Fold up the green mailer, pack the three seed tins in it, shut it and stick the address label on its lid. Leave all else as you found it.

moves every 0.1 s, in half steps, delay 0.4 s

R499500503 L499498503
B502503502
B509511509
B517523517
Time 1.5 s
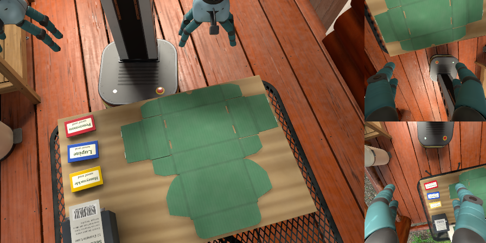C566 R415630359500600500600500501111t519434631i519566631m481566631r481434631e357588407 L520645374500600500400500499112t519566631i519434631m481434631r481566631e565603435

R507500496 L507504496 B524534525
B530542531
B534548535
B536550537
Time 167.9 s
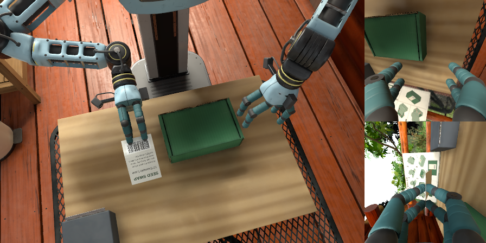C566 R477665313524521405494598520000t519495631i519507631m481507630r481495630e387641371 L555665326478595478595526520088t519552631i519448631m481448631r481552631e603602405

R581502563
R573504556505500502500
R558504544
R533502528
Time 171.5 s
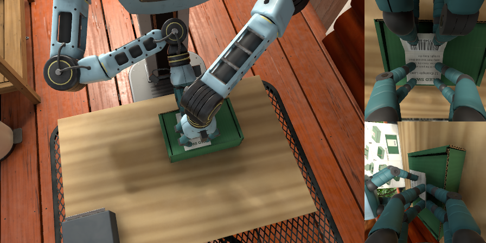C566 R509681338519564425484577562000t519495631i519507631m481506630r481495631e427659356 L513683320500600504597499525035t519526631i519474631m481475631r481526631e559610377

Lm500498502r500500502
hold
Li500499500m500498503
R502502499
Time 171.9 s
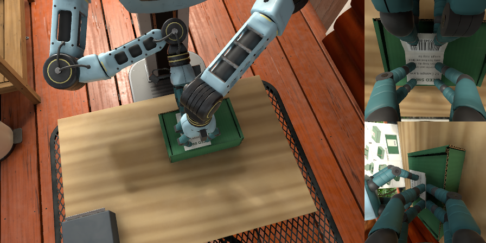C566 R509681338519564425484577562000t519495631i519506631m481506630r481495631e427659356 L513683320500600502597500525035t519526631i519474631m481475630r481526630e559610377

Lm500497503r500500502
hold
Rt500509496i500484491m500486492r500514492 Lr500500502
Rt500508496i500486492m500487493r500513493
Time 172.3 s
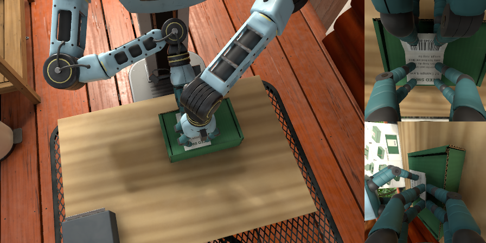C566 R509681338519564425484577562000t519495631i519506631m481506630r481495631e427659356 L513683320500600501597500525036t519526631i519474631m481475630r481526630e559610377

R502498499t500503498i500494496m500495497r500505497 Lm500496503
R500496500t500498500i500502500m500502500r500498500
R501496502t500495500i500504500m500504500r500496500
Rt500494500i500506500m500505500r500494500 Lm500495502
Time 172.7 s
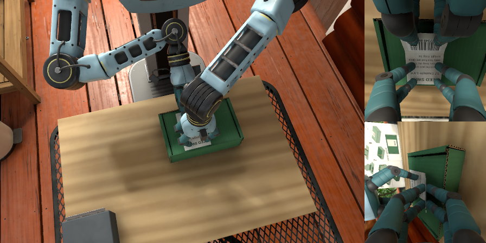C566 R509682338519563425484577561000t519495631i519506631m481506630r481495630e427659356 L513683320500600501597500525036t519526631i519474631m481475631r481526631e559610377

Rt500490500i500510500m500510500r500490500
Ri500509499m500506500
Lm500495502
Rm500501500
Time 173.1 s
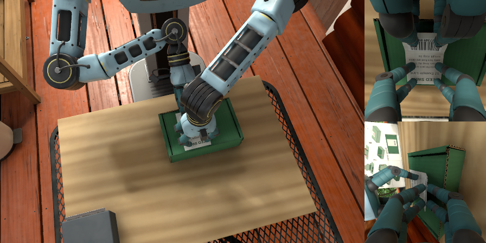C566 R509681338519564425484577562002t519492631i519510631m481509630r481492631e427659356 L513683320500600501597500525036t519526631i519474631m481475631r481526631e559610377

R499498503501500502500m500500501 Lm500494502
Ri500501500r500500501 Lr500501501
Rt500501501i500499500r500501501
R498496501r500501500
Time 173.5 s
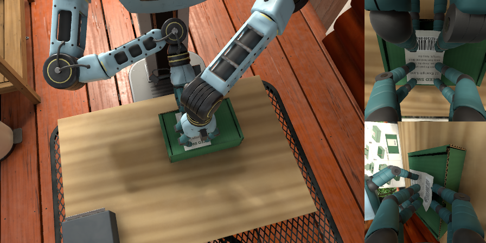C566 R509681338519563425484577561019t519483631i519519631m481516630r481483631e427659356 L513683320500600501597500525036t519526631i519474631m481475631r481526631e559610377

Rt500501500i500498500 Lr500502501
R500496500i500498500
R497498506500496500500i500498500 Lm500494502
R492498518500492500500
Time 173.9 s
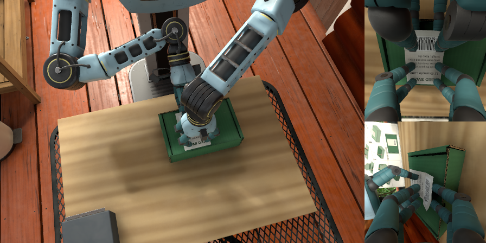C566 R509681338519564425483577562019t519483631i519519631m481516631r481483631e427659356 L513683320500600501597500525036t519526631i519474631m481474631r481525631e559610377

R488498529502486499500
R485498535502484499500i500498499 Lr500503502
R482496539500482500500
R486500533501484502500
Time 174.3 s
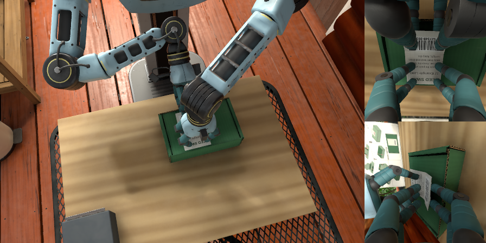C566 R509681339520564426483577561017t519484631i519518632m481516631r481484631e427659356 L513683320500600501597500525036t519526631i519474631m481475631r481525631e559610377

R476496524506488506500
R463488511512494514500 Lm500493502
R443476494522498520500
R427468482533500523500
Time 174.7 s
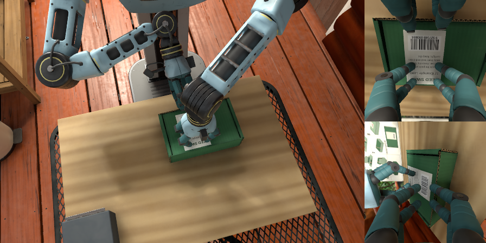C566 R506680344527564428477577559015t519484631i519516631m481516631r481484631e422658357 L513683320500600501597500525036t519526631i519474631m481474631r481525631e559610377

R417462463532506517500 Lr500504502
R412460441521514505500 Lm500493503
R410462421508520494500
R410462412497524486500
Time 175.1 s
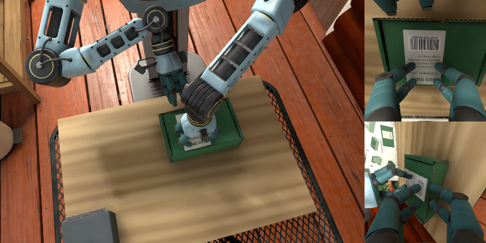C566 R499678347525571434469570564015t519484631i519516631m481516631r481484631e417656357 L513683320500600501597500525036t519526631i519474631m481474631r481525631e559610377

R411464409489524483500 Lr500504502
R412464411482526483500
R430472429482520487500
R457482457 Lm500492502r500504501
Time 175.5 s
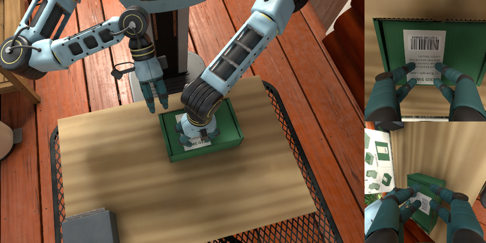C566 R484671337519579441473562574015t519484631i519516631m481516631r481484631e403649360 L513683320500600501597500525036t519526631i519474631m481475631r481525631e559610377

R483494482494506497500
Lm500491502r500504501
hold
R502500499500500500500
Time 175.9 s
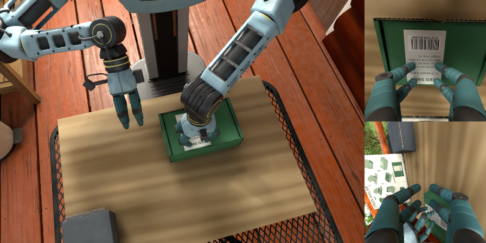C566 R470666324518572432489570571015t519484631i519516631m481516631r481484631e388643370 L513683320500600501597500525036t519526631i519474631m481475631r481526631e559610377

hold
Lm500490503
L502524504504500500500r500505502
L502522504499502498500
L503518505491502496500
L503518505488502495500
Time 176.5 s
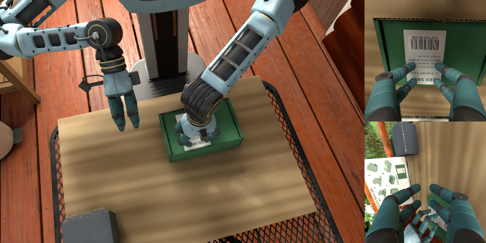C566 R469665323517570431491571570015t519484631i519516631m481516631r481484631e386642372 L513683320500600501597500525036t519526631i519474631m481475631r481526631e559610377

L503516505488502495500m500489502
L503506505496500497500m500489502
L500496509504500500500i500501501r500503501
L497490524507500501500r500499500
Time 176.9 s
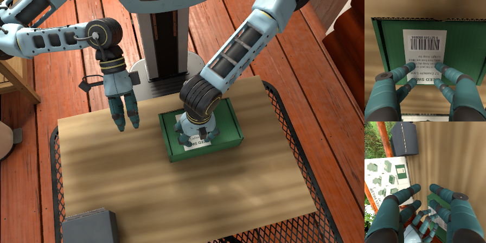C566 R469665323517570431491571570015t519484631i519516631m481516631r481484631e386642372 L513683320501600497597500525036t519526631i519474631m481475631r481526631e560609378

L490486544507502501500m500495501r500497499
L484488568507500501500i500501500m500503499
L482498577510500502500m500508498
L487510564m500508498r500498499
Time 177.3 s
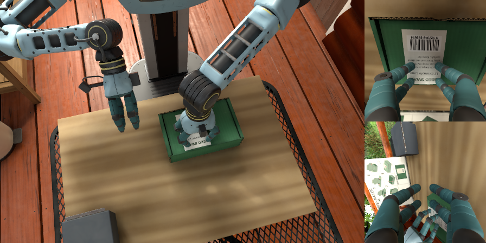C566 R469665322517570431491571570015t519484631i519516631m481516631r481484631e386642372 L513683320501600494597500525036t519526631i519473631m481468633r481530633e561607379

L492520540507500501500
L497522520
L498522510
L499518507497500499500m500501500
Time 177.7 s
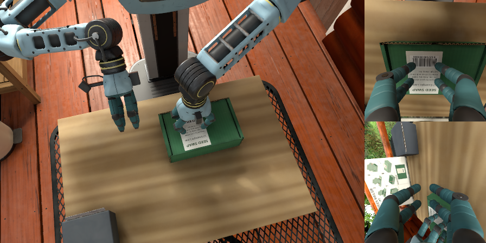C566 R469665322517570431491571570015t519484631i519516631m481516631r481484631e386642372 L511682331501600498597500525036t519526631i519474631m481470632r481527632e564603380

L502516508492500498500
L502516508489500497500
L502516508491502496500i500499500
L501514506494502497500
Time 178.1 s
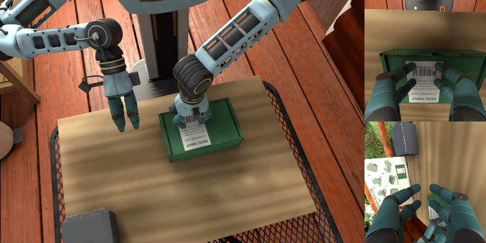C566 R469665322517570431491571570015t519484631i519516631m481516631r481484631e386642372 L510684334501600499597500525036t519526631i519474631m481474630r481526631e565603381

hold
hold
L502516504t500501501i500499501
Li500499502
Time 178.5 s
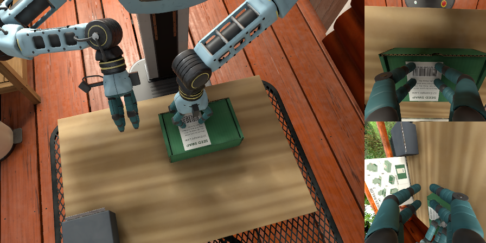C566 R469665322517570431491571570015t519484631i519516631m481516631r481484631e386642372 L510684334502600493597500525035t519526630i519474630m481474631r481526631e565601382

Rt500498500i500502500m500501500r500499500 Lt500503501i500497502m500498500r500502500
Rt500487500i500514500m500513500r500487500 L502500504t500517501i500483502m500486500r500514500
R503498501503500501500t500475500i500525500m500525500r500475500 L502474504500500500500t499523500i500477501m500483500r500517500
R503496501t500476500i500524500m500524500r500476500 L507452505501500502500t499525499i500474500
R501494502t500485500 L514432506501500502500t500508499i500485499
R502494504 L543436513499500503500t500498500i500499499
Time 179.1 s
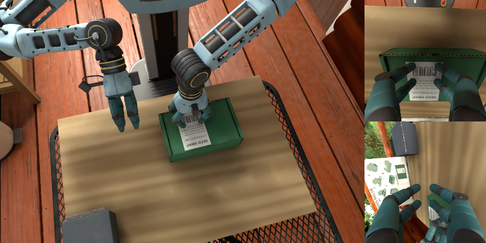C566 R469665322517570431491571570018t519483631i519517631m481517631r481483631e386642372 L509684334502600493597500525035t519526631i519474630m481473631r481527631e565601382

R502494504 L578448522496500505500t501494501i500505500
L606460529492500506500
R504494503r500499500 L621466535491500509500
L624468536491500509500t500499500
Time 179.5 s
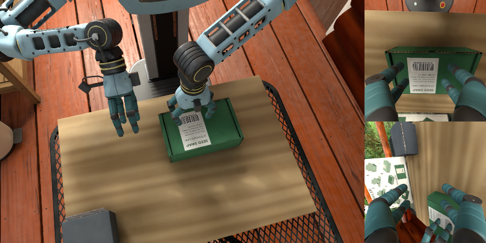C566 R469665322517571432490570571067t519458631i519541631m481541632r481459631e386642372 L511676335501600494597500525082t518549630i519451631m481458631r481542631e567598383

R499494503 L624468538491498509500
L624468536490498507500
R499496503 L624468536490498507500e593516602
R501496502 L624468536490500507500e586526606
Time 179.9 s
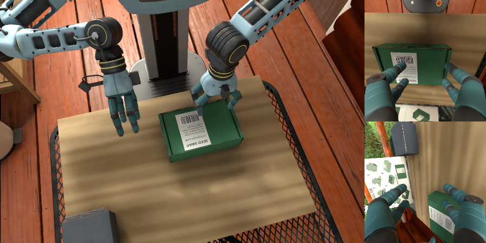C566 R470664322517571432490570571069t519457631i519543631m481542631r481458631e387642372 L528669339497599489597506524071t519544631i519456631m481457631r481543631e582593392

R501494502 L624470536490500507500e577536606
L598476531494500506500
L560488520
hold
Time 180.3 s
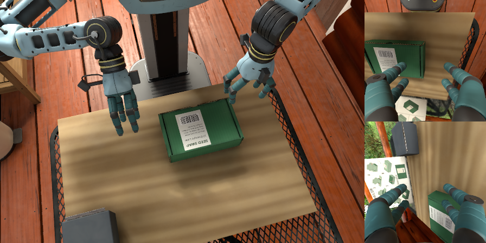C566 R469663322517571432490570571069t519457631i519543631m481542631r481457631e387642372 L548664344492598483596513525071t519543631i519456631m481457631r481543631e600594408

hold
hold
hold
hold
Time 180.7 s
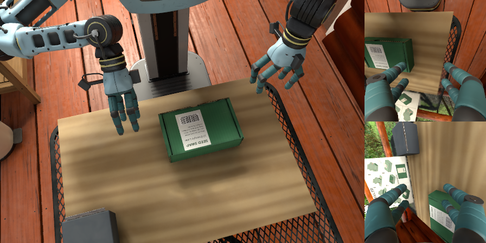C566 R470663322517571432490570571069t519457631i519543631m481542631r481457631e387641372 L563660349488597479596517524071t519543631i519456631m481457631r481543631e611600424

hold
hold
hold
hold
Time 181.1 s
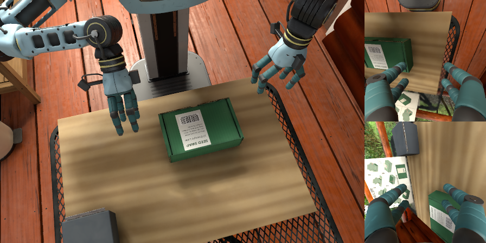C566 R470663322517571432490570571069t519457631i519543631m481542631r481457631e387641371 L564660349488597479596516524071t519543631i519456631m481457631r481543631e612600424

hold
hold
hold
hold
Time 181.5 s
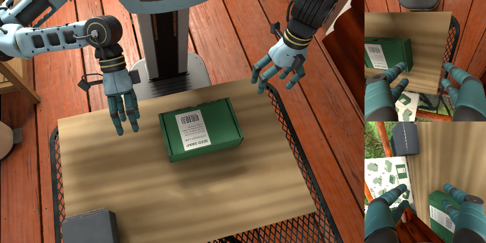C566 R470663322517571432490570571069t519457631i519543631m481542631r481457631e387641371 L564660348489597479596516524071t519543631i519456631m481457631r481543631e612600424

hold
hold
hold
hold
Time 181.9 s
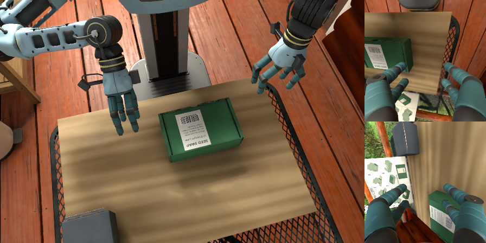C566 R470663322517571432490570571069t519457631i519543631m481542631r481457631e387641371 L564660349489597479596516524071t519543631i519456631m481457631r481543631e612600424

done
